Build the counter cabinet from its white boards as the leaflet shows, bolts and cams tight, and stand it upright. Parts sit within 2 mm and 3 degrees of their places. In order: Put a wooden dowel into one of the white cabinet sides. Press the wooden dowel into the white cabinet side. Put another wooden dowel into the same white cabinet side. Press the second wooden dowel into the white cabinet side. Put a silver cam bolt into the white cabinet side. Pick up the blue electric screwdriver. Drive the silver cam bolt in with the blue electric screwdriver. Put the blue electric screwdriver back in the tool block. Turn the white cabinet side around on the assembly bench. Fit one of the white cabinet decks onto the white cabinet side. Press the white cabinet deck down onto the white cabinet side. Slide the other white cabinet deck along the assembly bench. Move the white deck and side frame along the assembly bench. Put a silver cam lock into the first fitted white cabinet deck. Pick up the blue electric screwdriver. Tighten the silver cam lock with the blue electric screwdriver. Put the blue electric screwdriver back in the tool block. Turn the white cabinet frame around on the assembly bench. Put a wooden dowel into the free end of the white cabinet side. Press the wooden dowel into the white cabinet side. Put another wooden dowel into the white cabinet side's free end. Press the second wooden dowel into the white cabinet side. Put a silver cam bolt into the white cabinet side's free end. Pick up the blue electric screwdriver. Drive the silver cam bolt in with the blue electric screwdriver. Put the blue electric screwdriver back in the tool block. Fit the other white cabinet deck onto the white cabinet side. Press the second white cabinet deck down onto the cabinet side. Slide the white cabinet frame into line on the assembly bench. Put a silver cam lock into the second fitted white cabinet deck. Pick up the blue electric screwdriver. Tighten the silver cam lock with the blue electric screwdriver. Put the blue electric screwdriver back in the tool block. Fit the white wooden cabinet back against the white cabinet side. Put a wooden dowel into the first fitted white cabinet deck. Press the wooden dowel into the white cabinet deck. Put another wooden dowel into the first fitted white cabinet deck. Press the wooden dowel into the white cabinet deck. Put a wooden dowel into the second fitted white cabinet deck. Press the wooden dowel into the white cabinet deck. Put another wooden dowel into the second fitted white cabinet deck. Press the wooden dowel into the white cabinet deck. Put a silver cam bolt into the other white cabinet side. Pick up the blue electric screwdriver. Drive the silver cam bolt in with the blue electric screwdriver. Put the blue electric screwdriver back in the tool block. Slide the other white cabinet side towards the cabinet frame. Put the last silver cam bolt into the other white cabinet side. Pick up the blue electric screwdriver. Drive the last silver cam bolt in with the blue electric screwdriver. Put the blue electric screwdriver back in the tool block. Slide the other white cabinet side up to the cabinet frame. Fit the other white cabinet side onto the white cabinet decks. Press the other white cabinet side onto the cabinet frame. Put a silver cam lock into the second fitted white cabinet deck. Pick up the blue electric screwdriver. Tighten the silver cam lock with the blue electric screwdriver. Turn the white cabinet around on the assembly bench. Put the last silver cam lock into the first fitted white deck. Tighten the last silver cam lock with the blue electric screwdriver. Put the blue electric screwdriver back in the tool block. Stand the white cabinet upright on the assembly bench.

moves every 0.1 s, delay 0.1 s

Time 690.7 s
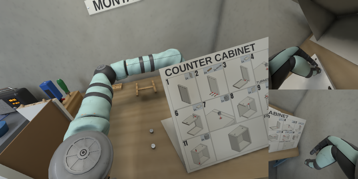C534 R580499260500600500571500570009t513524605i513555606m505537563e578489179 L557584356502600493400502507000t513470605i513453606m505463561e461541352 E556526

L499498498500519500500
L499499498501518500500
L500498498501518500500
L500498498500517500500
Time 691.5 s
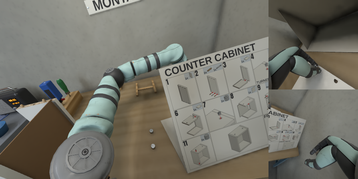C534 R580499260500600500571500570009t513524605i513555606m505537563e578489179 L557584356499600493411502546000t513470605i513453606m505463561e467545352 E556526

Lt500499500
Lt500499500i500501500
Lt500501500i500499500
Lt500502500i500498500
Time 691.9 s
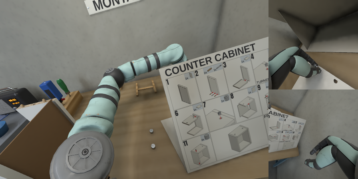C534 R580499260500600500571500570009t513524605i513555606m505537563e578489179 L557584356499600493411502546000t513470605i513453606m505463561e467545352 E556526

Lt500503500i500498500
Lt500503500i499497500
Lt500506500i499493500
Lt500504500m500500501
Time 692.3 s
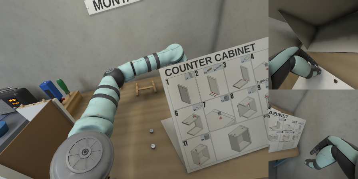C534 R580499260500600500571500570009t513524605i513555606m505537563e578489179 L557584356499600493411502546004t513473605i513451606m505463561e467545352 E556526

Lt500502500
hold
hold
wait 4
L499494499
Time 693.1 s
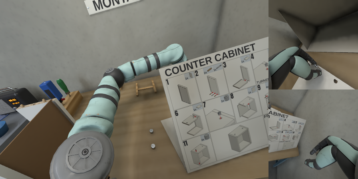C534 R580499260500600500571500570009t513524605i513555606m505537563e578489179 L557584356499600493411502546009t513476605i513445606m505463562e467545352 E556526

L499490499
L500487499
L500486499
hold
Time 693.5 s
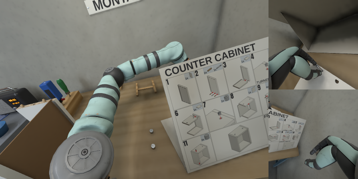C534 R580499260500600500571500570009t513524605i513555606m505537563e578489179 L557580356499600493411502546009t513476605i513445606m505463562e468543352 E556526

L499496498
hold
hold
L498498495511499499500t500499500i500501500
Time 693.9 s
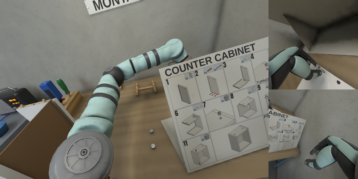C534 R580499260500600500571500570009t513524605i513555606m505537563e578489179 L556579356499600493411502546009t513476605i513445606m505463562e468543352 E556526

L496497492519498498500
L497496493514498499500
hold
hold
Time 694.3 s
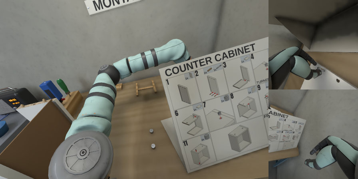C534 R580499260500600500571500570009t513524605i513555606m505537563e578489179 L556579354500599512410495544008t513475605i513446606m505463562e464540352 E556526

hold
hold
hold
L498498499
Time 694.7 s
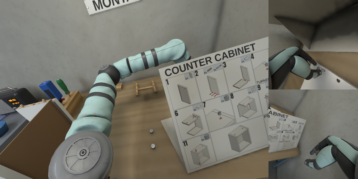C534 R580499260500600500571500570009t513524605i513555606m505537563e578489179 L556579354500599512410495544008t513475605i513446606m505463562e464540352 E556526

hold
hold
hold
L501504499
L501509500
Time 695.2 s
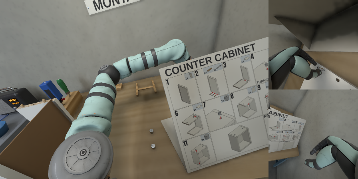C534 R580499260500600500571500570009t513524605i513555606m505537563e578489179 L556579355500599512410495544008t513475605i513446606m505463562e464541352 E556526

L501510500
L500508500
L499504500
hold
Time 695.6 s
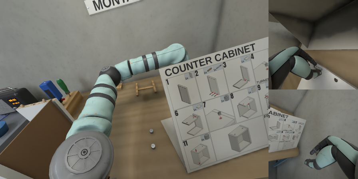C534 R580499260500600500571500570009t513524605i513555606m505537563e578489179 L556584355500599512410495544008t513475605i513446606m505463562e464542352 E556526

hold
hold
Lt500494500i501506500
Lt500495499i501506499m500500499
Lt500497500i500504500m500501500
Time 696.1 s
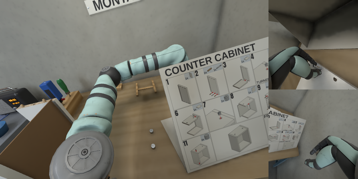C534 R580499260500600500571500570009t513524605i513555606m505537563e578489179 L556584355500599512410495544003t513472605i513450606m505463562e464542352 E556526

Lt500498499i500503499
Lt501496499i501505499m500500499
Lt500499500i500502500m500499500
Lt500497499i501505499m500500499
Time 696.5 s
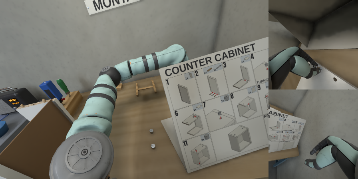C534 R580499260500600500571500570009t513524605i513555606m505537563e578489179 L556584355500599512410495544000t513470604i514453605m505463562e464542352 E556526

Lt500497499m500500498
L500498499498500500500t500496499m500500497
L500498500495500500500t500497500i500503499
L500498501493500500500t500498500i500502499m500500498
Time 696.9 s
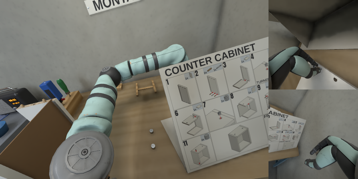C534 R580499260500600500571500570009t513524605i513555606m505537563e578489179 L556584355500600508410496544000t513470604i514454605m505463559e464543352 E556526

L500498501492500500500
L500498501494500500500t500499500i500501500m500500501
L500499500
L499500499500504500500e505500500
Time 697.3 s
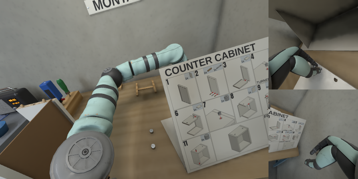C534 R580499260500600500571500570009t513524605i513555606m505537563e578489179 L556584356500600500410500544000t513470605i513453606m505463559e465544352 E556526

L499499498500511500500m500500501
L499499498500515500500
L500499499500517500500m500500501
L500499498500518500500i500501499
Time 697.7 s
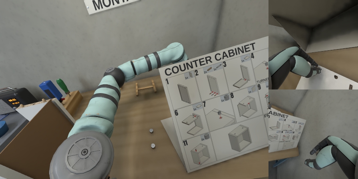C534 R579499260500600500571500570009t513524605i513555606m505537563e577489179 L556584356500600499421500562000t513470605i513453606m505463560e469545352 E556526

L500498498500518500500
L499498499501518500500
L499498498501519500500
L500498498500514500500i500501500
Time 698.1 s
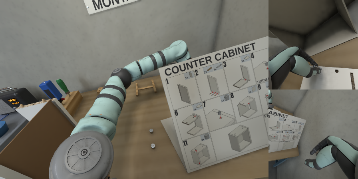C534 R579499260500600500571500570009t513524605i513555606m505537563e577489179 L556584356500600500442500581000t513470605i513453605m505463561e477547351 E556526

L500498498500506500500
hold
hold
Lt500500499
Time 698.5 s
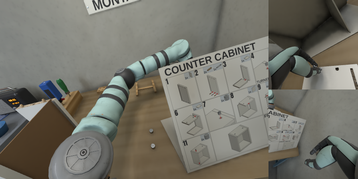C534 R579499260500600500571500570009t513524605i513555606m505537563e577489179 L556584356500600500446500584000t513470605i513453606m505463561e478547351 E556526

Lt500500499i500501500
Lt500501500i500499500
Li500498500
Lt500502501i500497500
Lt500503500i499497500
Lt500506500i499494500m500500501
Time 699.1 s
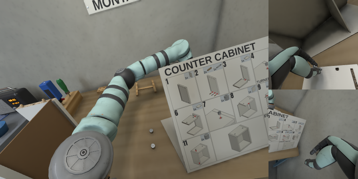C534 R579499260500600500571500570009t513524605i513555606m505537563e577489179 L556584356500600500446500584002t512472605i513451606m505463561e478547351 E556526

Lt500504500
Lm500500501
hold
hold
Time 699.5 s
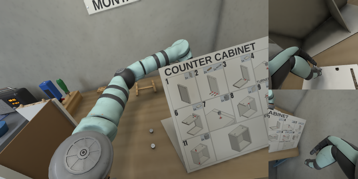C534 R579499260500600500571500570009t513524605i513555606m505537563e577489179 L556584356500600500446500584009t512476605i513446606m505463562e478547351 E556526

Li500499500
L499498499
L499494499
L499490499
L499487499
L499487498
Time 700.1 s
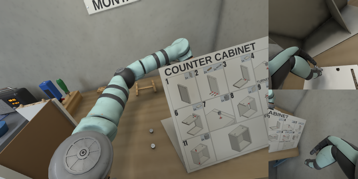C534 R579499260500600500571500570009t513524605i513555606m505537563e577489179 L556581356500600500446500584010t512476605i513446605m505463562e478546351 E556526

L500491498
hold
hold
hold
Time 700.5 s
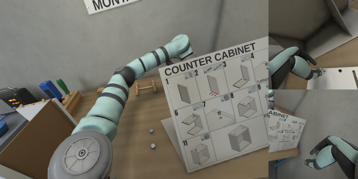C534 R579499260500600500571500570009t513524605i513555606m505537563e577489179 L556579356500600500446500584010t512476605i513446605m505463562e479545351 E556526

L499491499
L499482498500498500500
L500471495500489500500
L501461491500479500500e488479500
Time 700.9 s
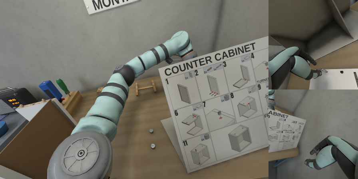C534 R579499260500600500571500570009t513524605i513555606m505537563e577489179 L556572355500600500440500580010t512476605i513446605m505463562e477542350 E556526

L501453488500474500500e484473498
L501449486500474500500e488474497
L502449485500475500500
L503451486500476500500
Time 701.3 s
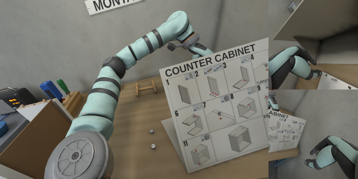C534 R579499260500600500571500570009t513524605i513555606m505537563e578489179 L557551350500600500414500551010t512476605i513446605m505463562e471530350 E556526

L503451486500477499500
L502453486500478499500
L501454486500478500500
L501454485500478500500
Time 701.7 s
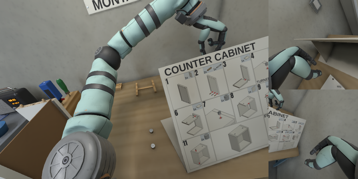C534 R579499260500600500571500570009t513524605i513555606m505537563e577489179 L558531345500600500402500519010t512476605i513446605m505463562e471520346 E556526

L502454485500477500500
L503455485500477500500
L503456485500476500500
L502457486500475500500
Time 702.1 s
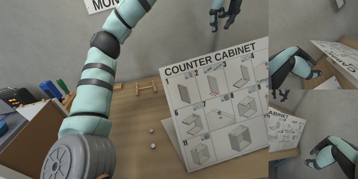C534 R579499260500600500571500570009t513524605i513555606m505537563e577489179 L559512339500600500401500484010t512476605i513446605m505463562e475508339 E556526

L501461486500475499500e512469477
L501467486500475499500
L501480490501478500500
L501494494501484500500
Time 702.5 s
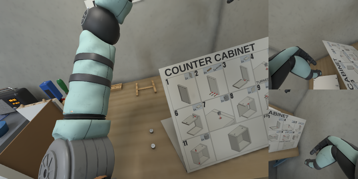C534 R580499260500600500571500570009t513524605i513555606m505537563e578489179 L560499334500600500413500450010t512476605i513446605m505463562e479497330 E556526

L500499498500491500500
hold
hold
hold
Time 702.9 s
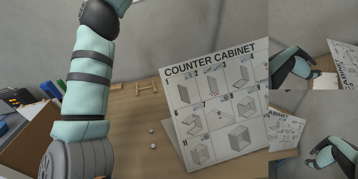C534 R580499260500600500571500570009t513524605i513555606m505537563e578489179 L561499334500600500418500443010t512476605i513446605m505463562e479495329 E556526

B500499500
B496493500
B488481500
B481468500
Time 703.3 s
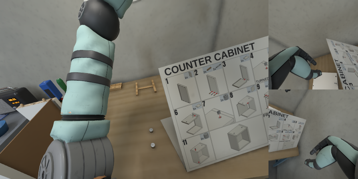C534 R579499260500600499571501570009t513524605i513555606m505537563e578489176 L560500334500600499418499443010t512476605i513446605m505463562e479495326 E556526

B476459500
B472454500
B472453500
B475458500
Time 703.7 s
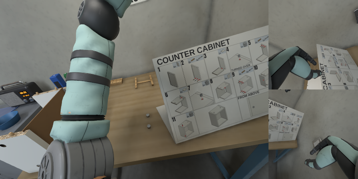C534 R580499260500600500572500570009t513524605i513555606m505537563e577489180 L561498333500600501417500444010t512476605i513446605m505463562e479495330 E556526

L499502506 B481468500
B488481500
hold
B500500504
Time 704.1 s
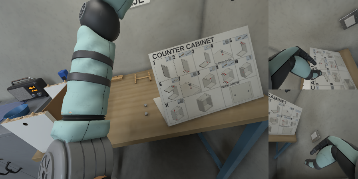C533 R580499261500600500572500570009t513524605i513555606m505537563e577490182 L561499334500600500418500443010t512476605i513446605m505463562e479496332 E556526

B501503510
B500505516
B499506522
B499507529
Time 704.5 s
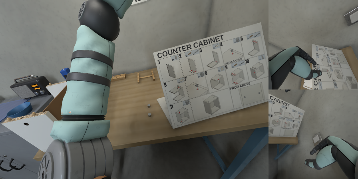C534 R579499260500600500571500570009t513524605i513555606m505537563e577489179 L560499333500600500418500443010t512476605i513446605m505463562e479495329 E556526

B499509535
B499511541
B498512546
B498513552
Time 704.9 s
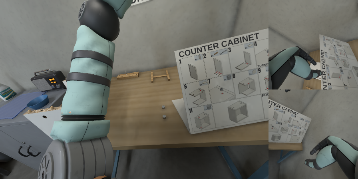C534 R580499260500600500571500570009t513524605i513555606m505537563e577489179 L561499334500600500418500443010t512476605i513446605m505463562e479496329 E556526

B498514557
B498515561
B497517564
B497518569
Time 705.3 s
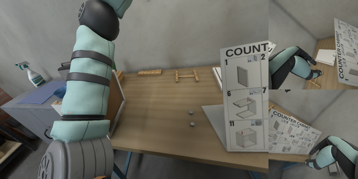C534 R580499260500600500571500570009t513524605i513555606m505537563e577489179 L560499333500600500418500443010t512476605i513446605m505463562e479496329 E556526

B497518572
B497519576
B497520578
B497520580
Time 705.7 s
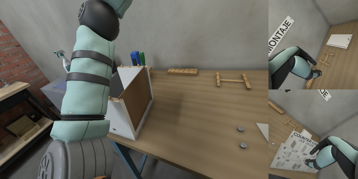C534 R579499260500600500571500570009t513524605i513555606m505537563e577489179 L560499333500600500418500443010t512476605i513446605m505463562e479495329 E556526

B497521582
B497522584
B496521584
B496521584
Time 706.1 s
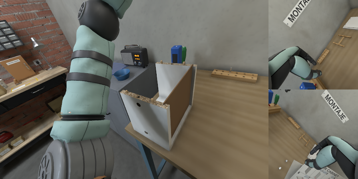C534 R579499260500600500571500570009t513524605i513555606m505537563e577489179 L560499333500600500418500443010t512476605i513446605m505463562e479495329 E556526

B496521584
B497521583
B497521582
B497521581
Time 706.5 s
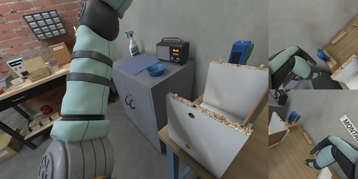C534 R579499260500600500571500570009t513524605i513555606m505537563e577489179 L560499333500600500418500443010t512476605i513446605m505463562e479496329 E556526

B496520579
B497519576
B497519573
B497518569
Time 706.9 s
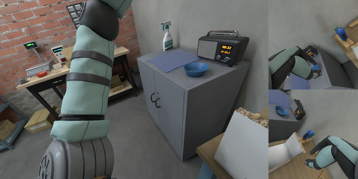C534 R579499260500600500571500570009t513524605i513555606m505537563e577489179 L560499333500600500418500443010t512476605i513446605m505463562e479495329 E556526

B497517565
B498515562
B498514557
B498513552
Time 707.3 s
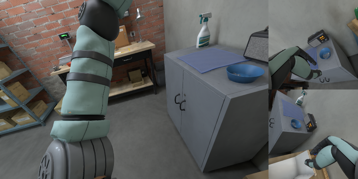C534 R580499260500600500571500570009t513524605i513555606m505537563e578489179 L560499334500600500418500443010t512476605i513446605m505463562e479496329 E556526

B498512547
B499511542
B499509536
B499508530
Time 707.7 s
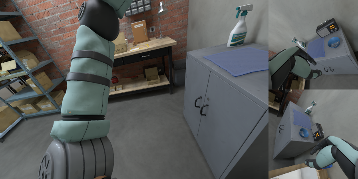C534 R580499260500600500571500570009t513524605i513555606m505537563e578489179 L560499334500600500418500443010t512476605i513446605m505463562e480496329 E556526

B499506524
B500504518
B500503511
B500502505
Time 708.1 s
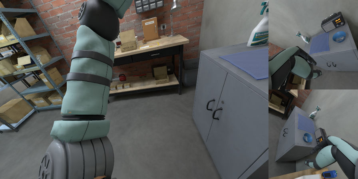C534 R580499260500600500571500570009t513524605i513555606m505537563e578489179 L561499334500600500418500443010t512476605i513446605m505463562e480496329 E556526

hold
hold
E499500
E489498
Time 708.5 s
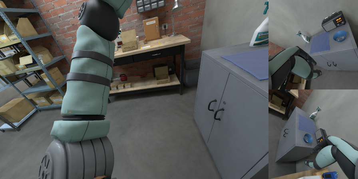C534 R580499260500600500571500570009t513524605i513555606m505537563e578489179 L560499334500600500418500443010t512476605i513446605m505463562e479496329 E556526

E467493
E438486
E407478
E380472
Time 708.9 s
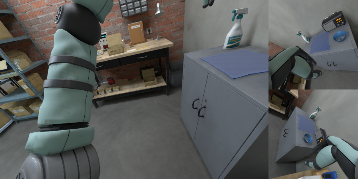C534 R571499277500600500554500584009t513524605i513555606m505537563e587489197 L536499344500600500432500427010t512476605i513446605m505463562e458496322 E544523

E359467
E347465
E343464
E350465
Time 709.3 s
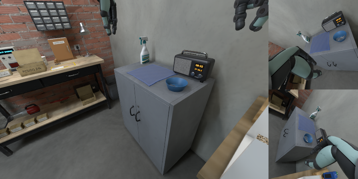C530 R531500308500600500495500600009t513524605i513555606m505537563e591490253 L464500342500600500488500401010t512476605i513446605m505463562e413497279 E507515

E365469
E389474
E419481
E452489
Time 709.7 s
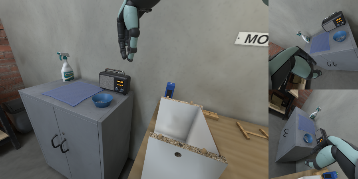C522 R490503313500600500447500585009t513524605i513555606m505537563e568493293 L414503310500600500538500407010t512476605i513446605m505463562e401499229 E477508

hold
hold
hold
hold
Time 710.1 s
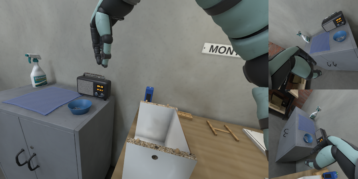C520 R483503311500600500441500580009t513524605i513555606m505537563e563493298 L408503303500600500545500411010t512476605i513446605m505463562e401500222 E472507

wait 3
Rt500496501i500505501m500500503
Rt499486502i500516502m499503518
Rt500474501i502526501m498521536
Rt500470498i502527498m498540538
Rt501477496i505520496m499549525
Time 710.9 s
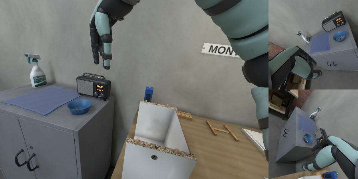C520 R483503311500600500441500580050t513503606i514578607m503552596e563493298 L408503303500600500545500411010t512476605i513446605m505463562e401500222 E472507

Rt500487497m500533509
Rm500519501
Rm500508500
hold
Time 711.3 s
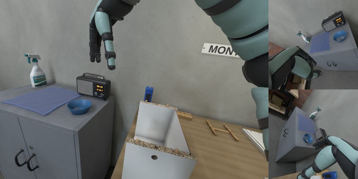C520 R483503311500600500441500580081t513490603i517585605m503588606e563493298 L408503303500600500545500411010t512476605i513446605m505463562e401500222 E472507

R502499501500501500500t500507501i500499500m500497500
R507498509500505500500t500510501i500497500m500490499
R513498520500510500500t500508501i500498500
R520503534500513500500t500505500i500500499m500496500
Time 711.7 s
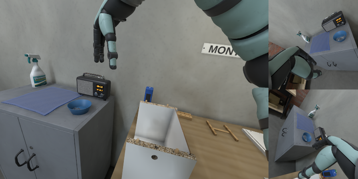C520 R486503316500600500447500585070t513498604i517580607m503581605e565494298 L408503303500600500545500411010t512476605i513446605m505463562e401500222 E472507

R525509544500514500500i500502498m500498500
R528514548500513500500i501503498
R528515548501513500500t500502500i501507498
R527516547501513500500t500505501i500504499m500498500
